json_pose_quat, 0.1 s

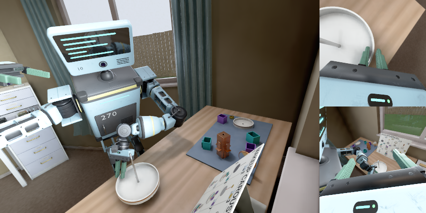R 342 -266 546, 48 81 -34, 87 -49 6, 110. L 414 -118 52, 36 -42 -84, -77 -63 -2, 19. Base. Camera 965 -141 589, -81 42 -40, 51 85 -14
{"right": {"position": [0.342, -0.266, 0.546], "rotation": [0.267, -0.697, -0.429, -0.508], "gripper": 0.110}, "left": {"position": [0.414, -0.118, 0.052], "rotation": [0.115, 0.865, -0.413, 0.262], "gripper": 0.019}, "base": [0.000, 0.000, 0.000]}

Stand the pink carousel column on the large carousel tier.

{"right": {"position": [0.342, -0.266, 0.547]}, "left": {"position": [0.414, -0.118, 0.062]}}
